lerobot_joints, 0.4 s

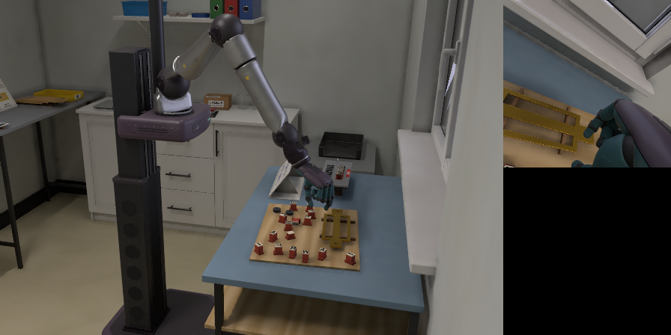R joints 34 56 11 91 -21 -3 4, 607 -217 115, -1 1 -100, 97 -23 -1, 20, tips 15 23 124, 15 71 125, 6 44 75, -10 40 66, -21 39 59. Torso joints 845. Base. Camera 750 -1660 750, -22 91 -34, 97 24 1
{"j1.pos": 33.9, "j2.pos": 56.4, "j3.pos": 11.5, "j4.pos": 91.3, "j5.pos": -21.1, "j6.pos": -2.7, "j7.pos": 4.0, "grip.pos": 21, "thumb_x.pos": 15.2, "thumb_y.pos": 22.5, "thumb_z.pos": 124.1, "index_x.pos": 15.4, "index_y.pos": 71.2, "index_z.pos": 124.9, "middle_x.pos": 6.1, "middle_y.pos": 43.5, "middle_z.pos": 74.7, "ring_x.pos": -10.0, "ring_y.pos": 40.3, "ring_z.pos": 66.3, "little_x.pos": -21.0, "little_y.pos": 39.3, "little_z.pos": 59.2, "t1.pos": 845.3, "forward.pos": 0.0, "left.pos": 0.0, "turn_left.pos": 0.0}

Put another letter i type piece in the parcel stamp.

{"j1.pos": 31.1, "j2.pos": 69.4, "j3.pos": 5.5, "j4.pos": 62.4, "j5.pos": -15.1, "j6.pos": 11.4, "j7.pos": 10.3, "grip.pos": 21, "thumb_x.pos": 15.3, "thumb_y.pos": 22.2, "thumb_z.pos": 124.1, "index_x.pos": 15.3, "index_y.pos": 71.4, "index_z.pos": 124.9, "middle_x.pos": 6.1, "middle_y.pos": 43.5, "middle_z.pos": 74.8, "ring_x.pos": -10.1, "ring_y.pos": 40.3, "ring_z.pos": 66.5, "little_x.pos": -20.6, "little_y.pos": 39.5, "little_z.pos": 58.5, "t1.pos": 845.2, "forward.pos": 0.0, "left.pos": 0.1, "turn_left.pos": 0.0}
